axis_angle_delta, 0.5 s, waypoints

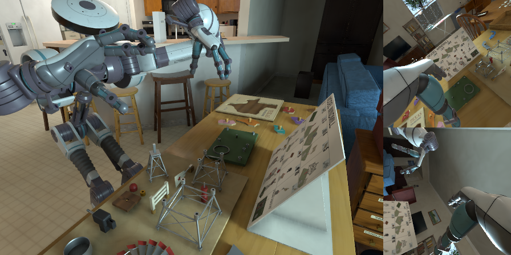R 734 -250 390, 88 40 -27, -8 67 73, 119, tips 21 -14 152, 30 130 154, 6 130 154. L 624 181 304, 0 0 -100, -100 0 0, 119, tips 21 14 152, 30 -130 154, 6 -130 154. Camera 1108 -537 491, -56 71 -44, 79 61 -2

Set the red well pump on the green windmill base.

right position: 6.4 -0.6 -2.0; rotation: 0.25 0.68 -0.69 23.6; thumb: 0.0 0.0 0.0; index: 0.0 0.0 0.0; middle: 0.0 0.0 0.0
left position: 0.0 0.0 0.0
